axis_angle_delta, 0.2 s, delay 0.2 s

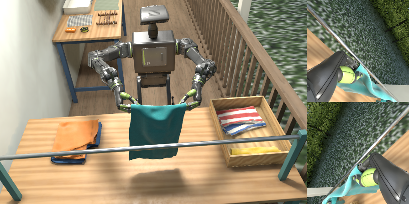R 749 -115 1262, 41 89 -20, 79 -45 -41, 0, tips 14 40 124, 22 49 125, 5 49 126, -13 47 122, -28 49 110. L 750 89 1256, 40 -89 -21, -79 -45 42, 0, tips 15 -41 125, 22 -52 126, 5 -50 127, -13 -47 122, -28 -49 109. Base. Camera 1691 -70 2119, -75 2 -66, 6 100 -3

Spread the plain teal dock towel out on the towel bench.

right position: 0.4 0.0 -0.4; rotation: -0.38 -0.76 -0.52 0.9; thumb: 0.6 3.8 -2.1; index: -0.4 -2.2 -1.1; middle: -0.1 -1.3 -0.7; ring: 0.0 0.0 0.0; little: 0.0 0.0 0.0
left position: 0.4 0.0 -0.5; rotation: 0.25 -0.93 -0.28 0.4; thumb: 0.6 -4.0 -2.3; index: -0.4 2.2 -1.1; middle: 0.0 1.4 -0.8; ring: 0.0 0.0 0.0; little: 0.0 0.0 0.0
base: 0.0 0.0 0.0
